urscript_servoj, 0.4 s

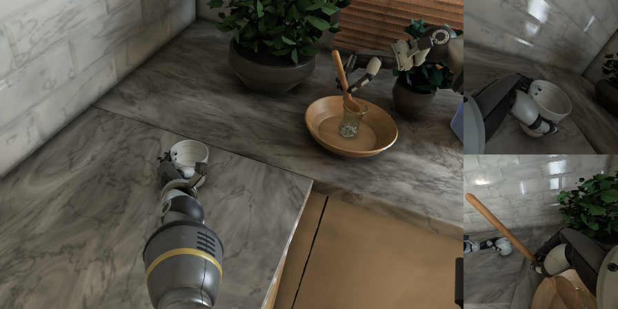R joints 118 112 -75 92 140 -56 2, 526 -543 188, 32 69 -64, 94 -31 14, 5, tips 14 26 104, 17 44 106, 2 43 105, -12 56 103, -24 62 92. L joints 117 -8 -104 52 58 -7 114, 782 -303 53, -8 -91 -40, -100 9 -1, 69, tips 13 1 104, 17 -81 105, 4 -80 105, -10 -77 102, -23 -77 91. Torso joints 132. Camera 478 251 657, 26 -69 -67, -92 -40 5
servoj([2.0551, 1.9605, -1.3131, 1.6137, 2.4469, -0.9822, 0.0422]) # right
rq_move(240) # right
set_thumb([0.014, 0.026, 0.104]) # right
set_index([0.017, 0.044, 0.106]) # right
set_middle([0.002, 0.043, 0.105]) # right
set_ring([-0.012, 0.056, 0.103]) # right
set_little([-0.024, 0.062, 0.092]) # right
servoj([2.0500, -0.1459, -1.8101, 0.9096, 1.0089, -0.1237, 1.9878]) # left
rq_move(37) # left
set_thumb([0.013, 0.001, 0.104]) # left
set_index([0.017, -0.081, 0.105]) # left
set_middle([0.004, -0.080, 0.105]) # left
set_ring([-0.010, -0.077, 0.102]) # left
set_little([-0.023, -0.077, 0.091]) # left
set_torso([0.132])

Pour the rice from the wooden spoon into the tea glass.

servoj([2.0201, 1.9667, -1.2354, 1.6666, 2.3698, -0.9699, 0.1112]) # right
rq_move(255) # right
set_thumb([0.016, 0.055, 0.091]) # right
set_index([0.016, 0.025, 0.096]) # right
set_middle([0.004, 0.034, 0.100]) # right
set_ring([-0.011, 0.056, 0.103]) # right
set_little([-0.023, 0.062, 0.092]) # right
servoj([2.0668, -0.1346, -1.7912, 0.9323, 1.0368, -0.1450, 1.9602]) # left
rq_move(85) # left
set_thumb([0.012, -0.014, 0.105]) # left
set_index([0.017, -0.070, 0.106]) # left
set_middle([0.004, -0.077, 0.105]) # left
set_ring([-0.010, -0.074, 0.102]) # left
set_little([-0.023, -0.078, 0.091]) # left
